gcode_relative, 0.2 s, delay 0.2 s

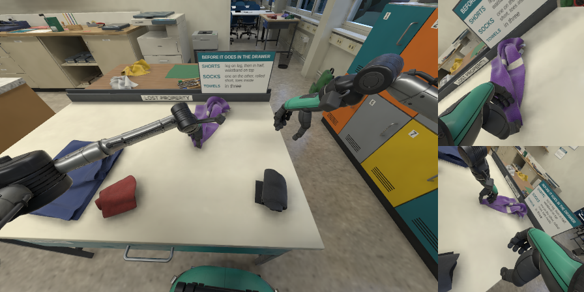R 533 -162 930, 0 -1 -100, 75 67 -1, 44, tips 15 17 124, 21 76 126, 4 76 126, -13 77 122, -27 79 109. L 598 142 800, 0 0 -100, -99 -15 0, 38, tips 15 -21 124, 21 -73 125, 4 -73 125, -13 -74 122, -27 -76 109. Base. Head 6 36. Camera 171 9 1232, 68 8 -73, 10 -100 -2

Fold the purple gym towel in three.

T1 G91 G1 X0.0 Y0.0 Z0.0 A0.0 B0.0 C0.0 S43.8
T2 G91 G1 X0.5 Y0.1 Z-0.1 A0.0 B0.0 C0.0 S26.8
T2 M100 (thumb) 0.1 -1.2 0.0
T2 M100 (index) 0.0 1.6 0.0
T2 M100 (middle) 0.0 2.0 0.0
T2 M100 (ring) 0.0 2.6 0.0
T2 M100 (little) -0.1 2.5 0.0
